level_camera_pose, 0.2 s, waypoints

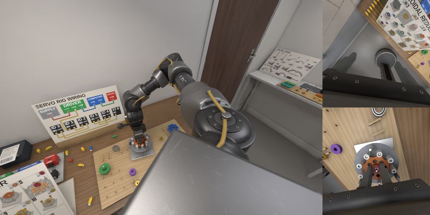R -130 652 440, 0 100 0, -31 0 95, 23. L -588 308 -159, 0 100 0, 50 0 87, 110. Base. Head -60 42. Camera 753, 0 67 74, 100 0 0
R467663360500600500469500595023 L353577210500600500550500587110 B500500500 E500500

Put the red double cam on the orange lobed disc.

R468663360500600500469500595030 B500500499
